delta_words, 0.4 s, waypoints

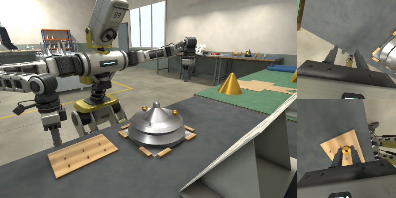R -329 331 497, 0 100 0, -50 0 87, 25. L 234 222 970, 0 100 0, -51 0 -86, 52. Base. Camera 1224, 0 34 94, 100 1 0

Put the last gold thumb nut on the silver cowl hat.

R right 84 up 36 away 22 ccw 35 close 25 L right 0 ccw 1 B500500499
